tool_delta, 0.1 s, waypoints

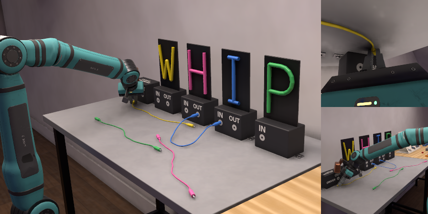R -160 562 1880, 1 77 64, -100 0 2, 11. Camera 579, -2 30 95, 100 6 0

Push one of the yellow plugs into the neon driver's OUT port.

R503532466500500500489
